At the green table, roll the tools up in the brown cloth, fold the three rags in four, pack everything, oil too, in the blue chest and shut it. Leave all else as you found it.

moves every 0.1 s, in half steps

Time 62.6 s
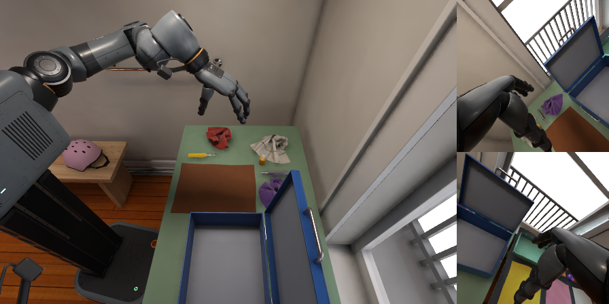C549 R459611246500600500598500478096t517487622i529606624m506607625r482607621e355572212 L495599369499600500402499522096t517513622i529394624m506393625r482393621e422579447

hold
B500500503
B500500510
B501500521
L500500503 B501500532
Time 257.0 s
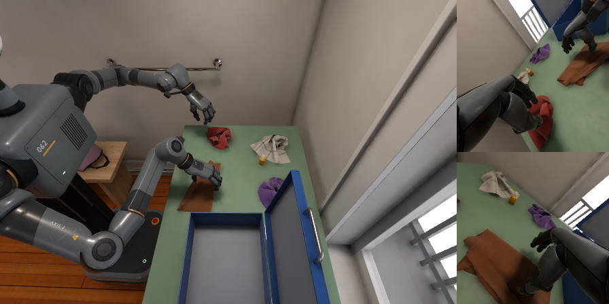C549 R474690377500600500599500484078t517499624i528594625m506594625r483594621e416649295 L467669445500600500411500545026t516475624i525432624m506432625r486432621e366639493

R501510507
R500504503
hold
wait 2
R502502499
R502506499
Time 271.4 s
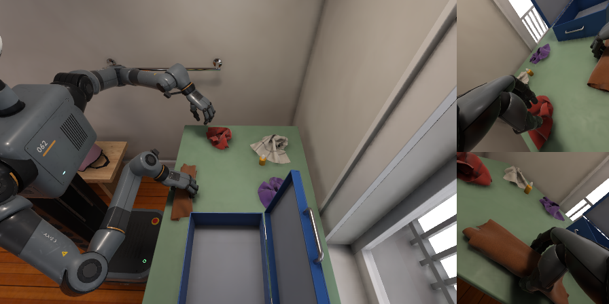C549 R450700372500600500600500497058t517507623i527582625m506583624r485579621e406656284 L467669445500600500411500545026t516475624i525432624m506432625r486432621e366639493

R489502499
R492502499
R493502501
hold
hold
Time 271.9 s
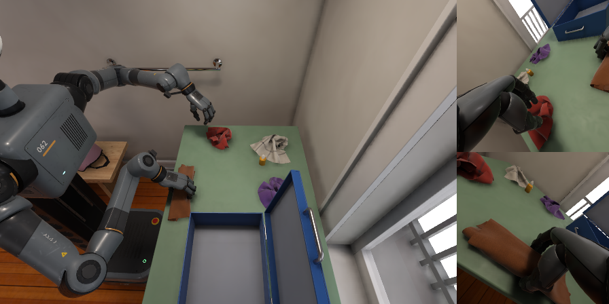C549 R448701372500600500600500497058t517507623i527582625m506583624r485579621e405656284 L467669445500600500411500545026t516475624i525432624m506432625r486432621e366639493

hold
R500500500
R500502500500500497500
hold
R499502498
hold
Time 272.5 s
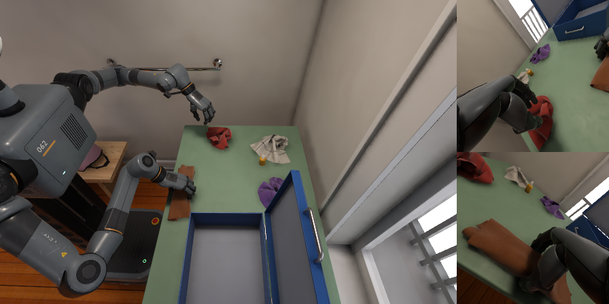C549 R448701372501600500600499497058t517507623i527582625m506583624r485579621e405657284 L467669445500600500411500545026t516475624i525432624m506432625r486432621e366639493

hold
hold
R500500500501500502500t501519499i499491499m500495499r500498500
Rt501509500i500499500m500501500r500505500
Rt500497500i501508500m500508500r499512500
Rt500493500i501510500m500510500r499513500
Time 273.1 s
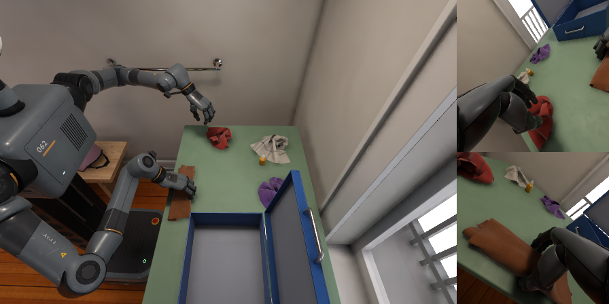C549 R448701372500600500600500497063t517507624i527587625m506588625r484587622e405657284 L467669445500600500411500545026t516475624i525432624m506432625r486432621e366639493

R500498500498500501500t500491500i501510500m500509500
Rt500495500i500504500m500504500
hold
R500502500
hold
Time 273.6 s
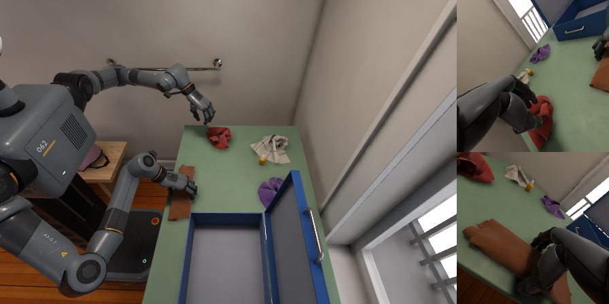C549 R448701372500600500600500497077t517500624i528593625m506594625r483593621e405657284 L467669445500600500411500545026t516475624i525432624m506432625r486432621e366639493

R500500500
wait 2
R500494500 L502500499500502500500t500504500i500496500m500496500r500496500
R500488500 L503502497500506500500
R500480500 L507502496500510500500
R500470500 L509502495500514500500
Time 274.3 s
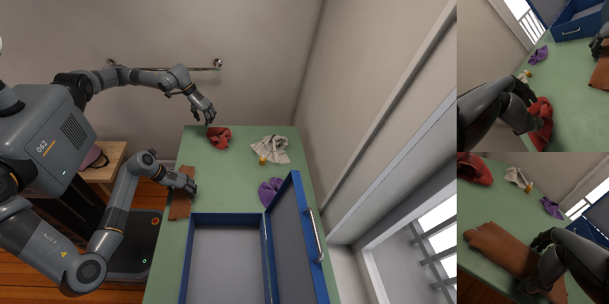C549 R448698372500600500600500497077t517500624i528593625m506594625r483593621e406656284 L468670445500600500413500550034t516479624i526429624m506428625r485428621e367639493

R500460500 L512504493500518500500
R501456502e513486500 L515506490500522500500
R503456503502500499500e516484500 L517508489500526500500
R505456503 L519510489500528500500
R508462504506498501500 L519510489500528500500
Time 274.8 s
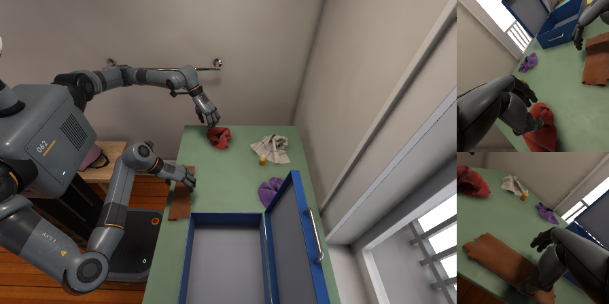C549 R449687373500600501600500497077t517500624i528593625m506594625r483593621e409653284 L472672442500600500427500568034t516479624i526428624m506428625r485428621e374638492

R514466507513496500500 L518508487500530500500
R518472506518494500500 L517510489500530500500
R525472505523494499500 L517512489500528500500
R529476507526494500500 L517512489499528498500
R530480508527494501500 L515512490500528500500
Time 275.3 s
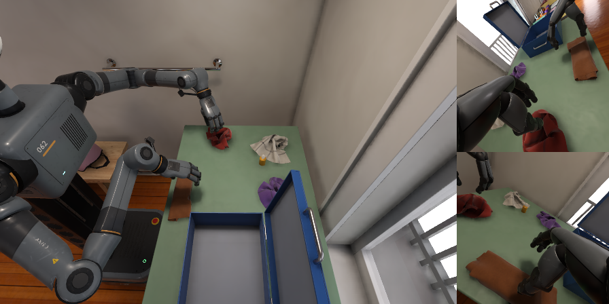C549 R455679376500598520600500502077t517500624i528593625m506594625r483593621e407652280 L477675439500600500448500585034t516479624i526428624m506428625r485428621e383640489

R530484508527494501500 L515512490500528500500
R529486510526494500500 L515512490500530500500
R528490508524496501500 L516514492500530500500
R526492507524496501500e488500486 L515514493500528500500
R525496508524496501500 L514514491500528500500
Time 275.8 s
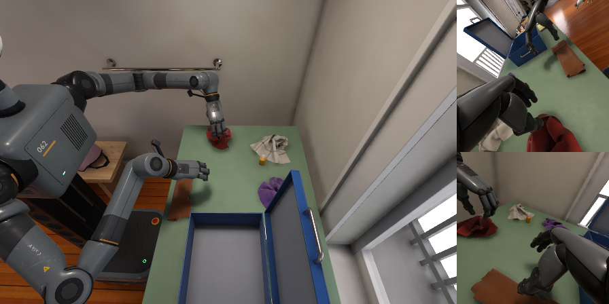C549 R462676379497591542600500507077t517500624i528593625m506594625r483593621e403653276 L481679436500600500473500596034t516479624i526428624m506428625r485428621e392641484

R525494508521496501500 L514516491500528500500
R526496507521496501500 L514518491500528500500
R526496507523496502500 L514518491500528500500
R528498508523496502500 L512518493500528500500
R526498510521496501500 L512518493503528500500
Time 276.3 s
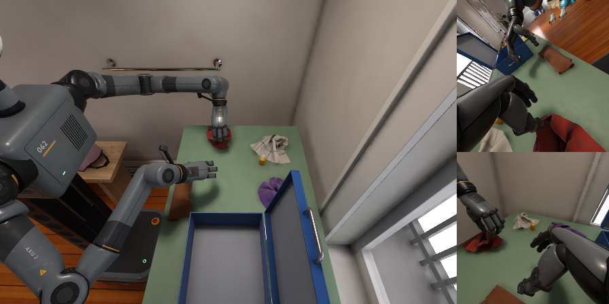C549 R469675382493581559599500512077t517500624i528593625m506594625r483593621e401654275 L484684434500600500500500600034t516479624i526428624m506428625r485428621e401642478

R523500509520498502500 L511518494503528500500
R522500508518498503500 L511516494500524500500
R519500505515498503500 L509514495500520500500
R514500504511498501500 L507510496500516500500
R511500504507500499500 L503508497500510500500
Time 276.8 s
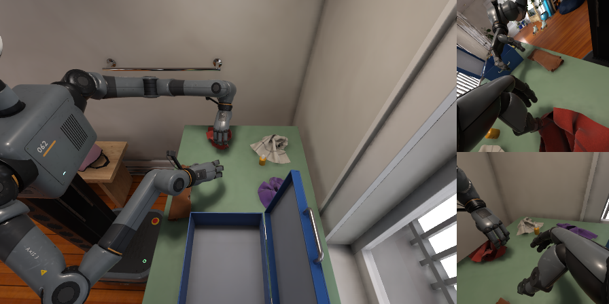C549 R474675384490572569599500514077t517500624i528593625m506594625r483593621e400655276 L487688433500600500519500598034t516479624i526428624m506428625r485428621e409642472

R505498503506500501500 L502504499500506500500
R501500502 L500502500
L500500500
R500500500
hold
L500500500
L500508500
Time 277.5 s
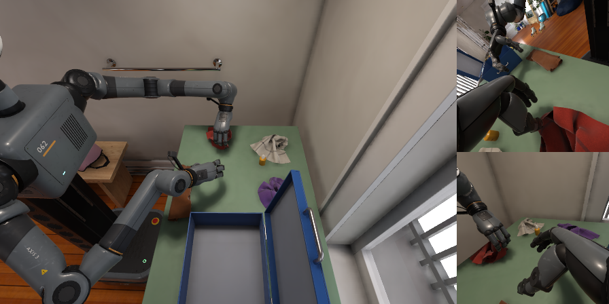C549 R475674384490571570599500514077t517500624i528593625m506594625r483593621e400656276 L487688433500600500521500598034t516479624i526428624m506428625r485428621e410642471

L500516500
L498524501
L498530501
L500532500
L499532498
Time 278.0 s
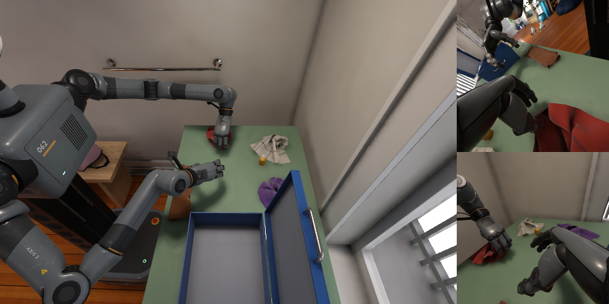C549 R475674384490571570599500514077t517500624i528593625m506594625r483593621e400656276 L487695433500600500521500598034t516479624i526428624m506428625r485428621e409644470

L499526498
L500520500
L500510500
hold
hold
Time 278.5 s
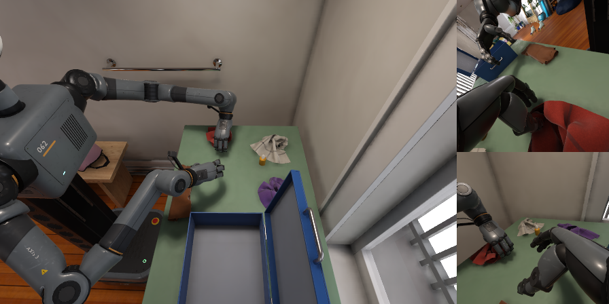C549 R475674384490571570599500514077t517500624i528593625m506594625r483593621e400656276 L487699433500600500521500598034t516479624i526428624m506428625r485428621e409645469

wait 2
Lt501493500i500504500m500505500r501506500
L500500497
L499500496t500493500i500504500m500506500r501506500
Lt500495500i500504500m500506500r501506500
L499500496t500495500i500504500m500506500r501506500
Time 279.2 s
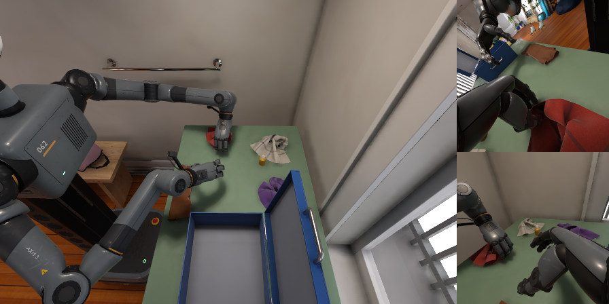C549 R475674384490571570599500514077t517500624i528593625m506594625r483593621e400656276 L487699432500600500521500598020t517471624i525433624m506435625r486435621e409646469

Lt500495500i500504500m500506500r501506500
L499498496t500494499i500504500m500506499r501506500
Lt500494499i500504500m500506499r501506500
L499500498t500495500i500504500m500505500r501506499
Li500505500m500504500r501506499
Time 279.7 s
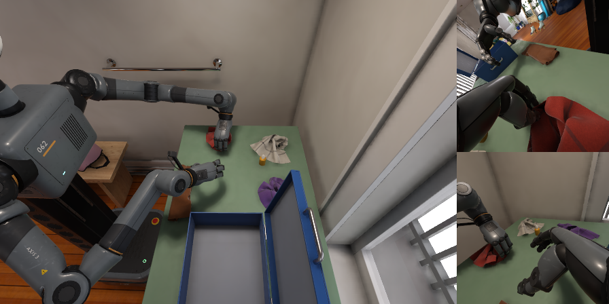C549 R475674384490571570599500514077t517500624i528593625m506594625r483593621e400656276 L487699431500600500521500598005t517463623i525440625m506444624r487445621e409646469

Lt500496500i500505500m500505500r501506500
Lt500495500i500505500m500505500
Lt500494500i500505500m500505500r500504500
Lt500493499i499506499m500506499
Lt500497499i499507499
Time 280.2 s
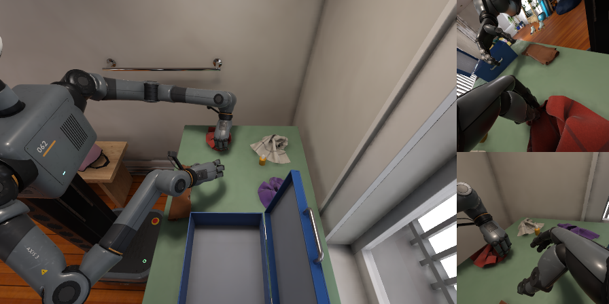C549 R475674384490571570599500514077t517500624i528593625m506594625r483593621e400656276 L486699431500600500521500598000t517462625i524445625m506448626r487452621e409646469

Li499507498m500503498
Lt500492498i500504499m500504498
Lt501485496i500505498m500505498
Lt502480494i499507497m500507497
Lt502477492i499510496m500508496
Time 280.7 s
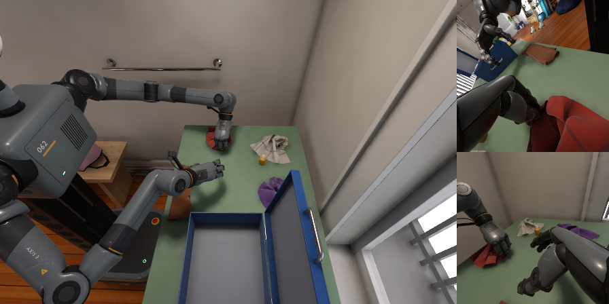C549 R475674384490571570599500514077t517500624i528593625m506594625r483593621e400656276 L486699431500600500521500598000t516462625i524447625m506448626r487453621e409646469

hold
L500498500
L500494500
L500488500
L498480501500498500500
L498472501500496500500
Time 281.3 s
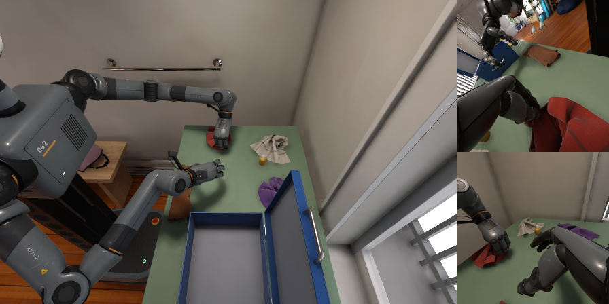C549 R475674384490571570599500514077t517500624i528593625m506594625r483593621e400656276 L486696431500600500520500598000t516462625i524447625m506448626r487453621e409645470

L500464503500494500500
L500458503500492500500
L500450503500490500500
L498446504500488500500
L498446504500484500500e493480519
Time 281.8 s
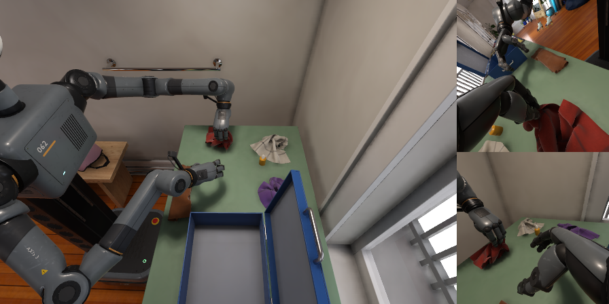C549 R475674384490571570599500514077t517500624i528593625m506594625r483593621e400656276 L487683432500600500511500599000t516462625i524447625m506448626r487453621e407642473

L499448506500482500500e491480520
L501452507500478500500
L502454509498474501500
L502456509498474501500
L504458507500472500500
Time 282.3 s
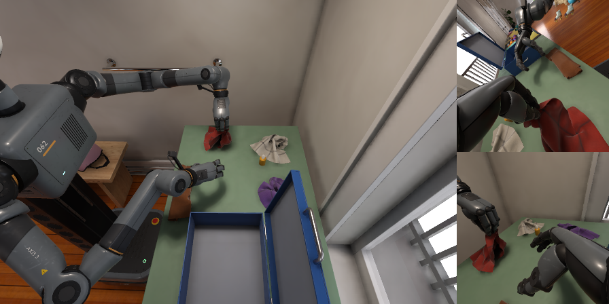C549 R475674384490571570599500514077t517500624i528593625m506594625r483593621e400656276 L487671434500600500488500599000t516462625i524447625m506449626r487453621e404638478

L505462509500470500500
L504462507499470498500
L504462507499468498500
L505462506500468500500
L505462506500468500500
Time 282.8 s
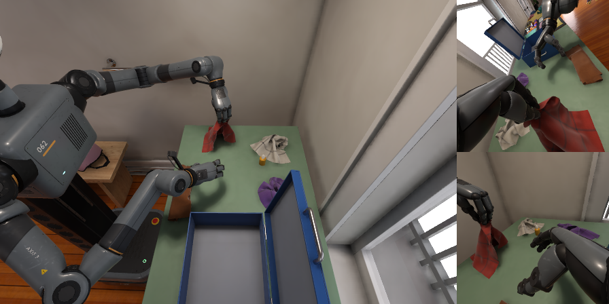C549 R475674384490571570599500514077t517500624i528593625m506594625r483593621e400656276 L488661436500600500460500592000t516461625i524447625m506449626r487453621e400635483

L504462505500470500500
L504462502500472500500
L503460500499472498500
L504458499499472498500
L504458499500472500500
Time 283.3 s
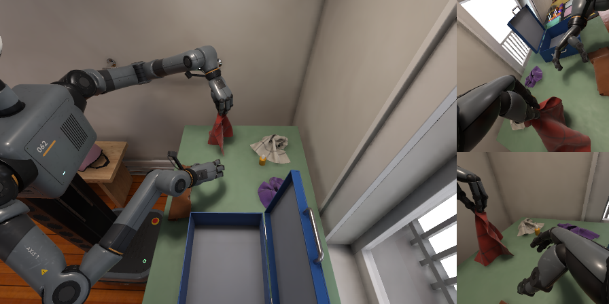C549 R475674384490571570599500514077t517500624i528593625m506594625r483593621e400656276 L490650437500600500437500578000t516461625i524447625m506449626r487453621e398632485

L504458499500472500500
L504460499500472500500
L504460499500472500500
L506460501500472500500
L506458501502472499500
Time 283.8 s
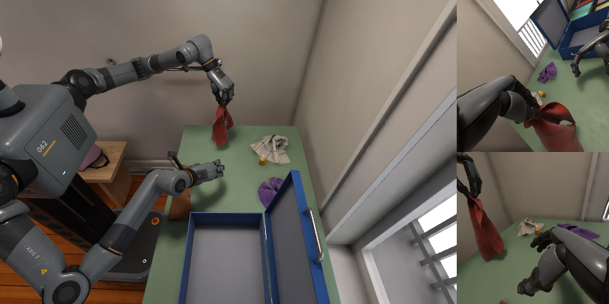C549 R475674384490571570599500514077t517500624i528593625m506594625r483593621e400656276 L491639437500600500419500558000t517461625i524448625m506449626r487453621e399627486

L506460501502472499500
L506460498499472498500
L506462498499472498500
L506462501500474500500
L506464501500476500500
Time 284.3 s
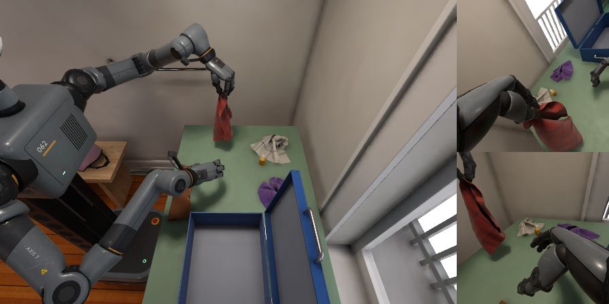C549 R475674384490571570599500514077t517500624i528593625m506594625r483593621e400656276 L493628437500600500407500536000t517461625i524448625m506449626r487453621e401623486

L506468501500478500500
L504472499500482500500t502479492
L503478500500486500500
L502484499500488500500
L502488499502492499500
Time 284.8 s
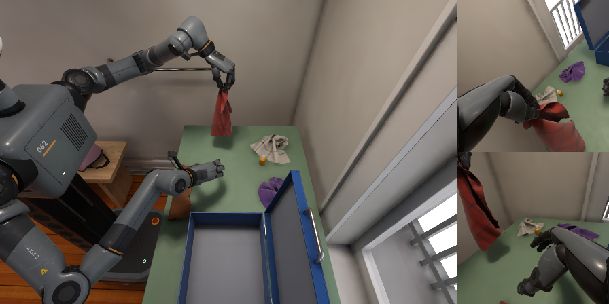C549 R475674384490571570599500514077t517500624i528593625m506594625r483593621e400656276 L494622437500600500402500522000t517461625i524448625m506449626r487453621e404620485

L502494499502496499500
L500496500500498500500
hold
hold
L500500500
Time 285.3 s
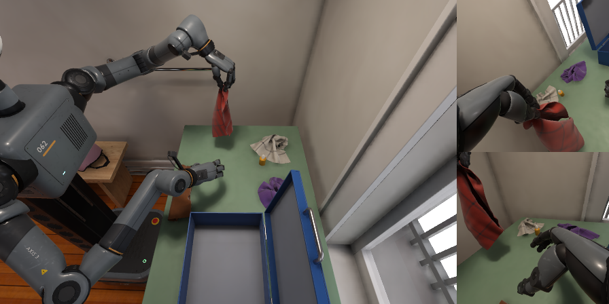C549 R475674384490571570599500514077t517500624i528593625m506594625r483593621e400656276 L494622437500600500402500521000t517461625i524448625m506449626r487453621e405619484

hold
hold
hold
hold
hold
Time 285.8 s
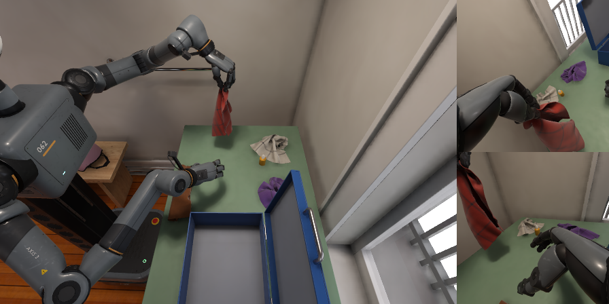C549 R475674384490571570599500514077t517500624i528593625m506594625r483593621e400656276 L494622437500600500402500521000t517461625i524448625m506449626r487453621e405619484

hold
hold
hold
hold
hold
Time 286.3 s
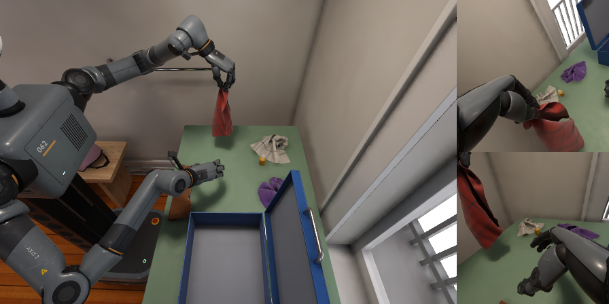C549 R475674384490571570599500514077t517500624i528593625m506594625r483593621e400656276 L494622437500600500402500521000t517461625i524448625m506449626r487453621e405619484

hold
hold
hold
hold
hold
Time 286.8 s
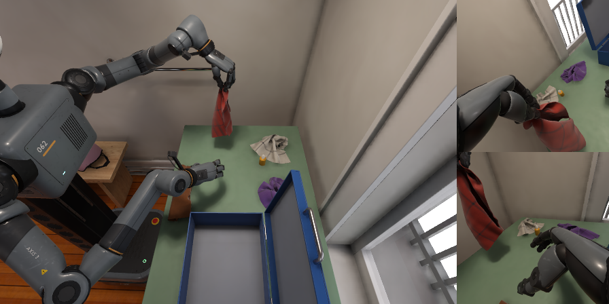C549 R475674384490571570599500514077t517500624i528593625m506594625r483593621e400656276 L494622437500600500402500521000t517461625i524448625m506449626r487453621e405619484

hold
hold
hold
hold
hold
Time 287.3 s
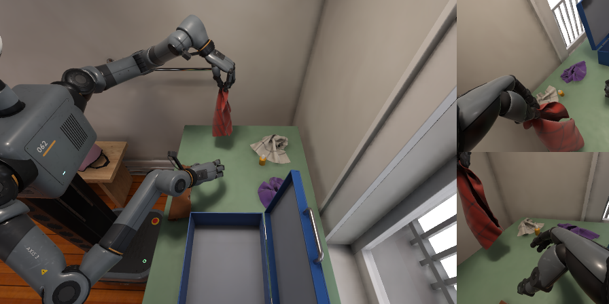C549 R475674384490571570599500514077t517500624i528593625m506594625r483593621e400656276 L494622437500600500402500521000t517461625i524448625m506449626r487453621e405619484

hold
hold
hold
hold
hold
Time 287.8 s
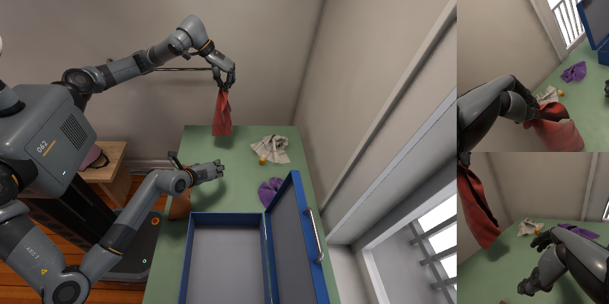C549 R475674384490571570599500514077t517500624i528593625m506594625r483593621e400656276 L494622437500600500402500521000t517461625i524448625m506449626r487453621e405619484

hold
hold
hold
hold
hold
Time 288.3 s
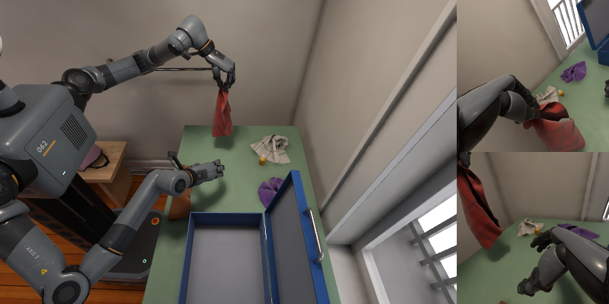C549 R475674384490571570599500514077t517500624i528593625m506594625r483593621e400656276 L494622437500600500402500521000t517461625i524448625m506449626r487453621e405619484

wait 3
Lt503479493m500501499r500497500
Lm500497500
Lm500497500r500497500
Lm500497500r500497500
Lm500497500r500497500
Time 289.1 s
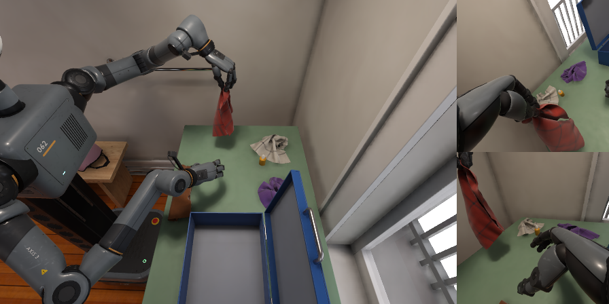C549 R475674384490571570599500514077t517500624i528593625m506594625r483593621e400656276 L494622437500600500402500521000t517457624i524447625m506441627r487449621e405619484

Lt503483493m500497500r500497500
Lm500497499r500497500
Lm500497499r500497500
Lm500497500r500497500
Lm500497499r500497500
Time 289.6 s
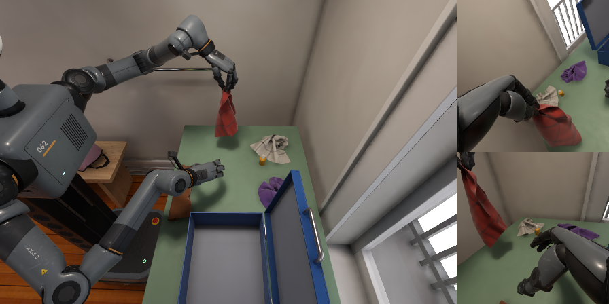C549 R475674384490571570599500514077t517500624i528593625m506594625r483593621e400656276 L494622437500600500402500521000t516455623i524446626m506435627r487444621e405619484

Lm500497499r500497500
Lm500497499r500497500
Lm500497499r500497500
Lm500497499r500497500
Lm500497499r500497500
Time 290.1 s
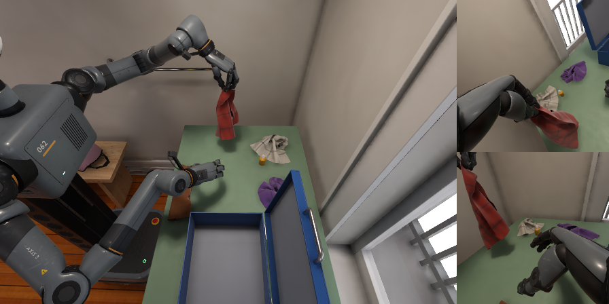C549 R475674384490571570599500514077t517500624i528593625m506594625r483593621e400656276 L494622437500600500402500521000t516454623i524446626m506430625r486439621e405619484

Lm500497499r500497499
Lm500496499r500497499
Lr500496500
Lm500498500r500495501
Lr500495501
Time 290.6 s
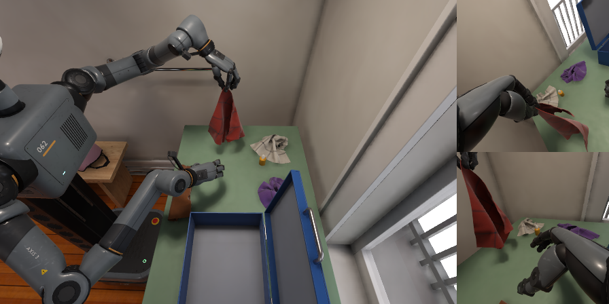C549 R475674384490571570599500514077t517500624i528593625m506594625r483593621e400656276 L494622437500600500402500521002t516454623i524446626m506426624r486433621e405619484

Lr500495500
Lr500495500
Lr500495500
Lr500496500
hold
